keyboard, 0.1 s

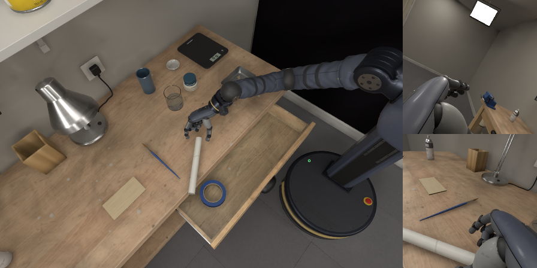R -69 815 428, -12 87 -48, -99 -7 13, 42, tips 15 7 125, 15 85 126, 6 44 74, -10 40 66, -22 39 59. L 370 557 -90, -93 24 29, 35 29 89, 96, tips 15 12 123, 21 -106 124, 4 -106 125, -13 -107 122, -28 -104 102. Camera 1029, -6 88 47, 100 7 0

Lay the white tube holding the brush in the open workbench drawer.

R> a2 r3 s19 k1 x13 thumb 0 -2 0 index 0 2 0
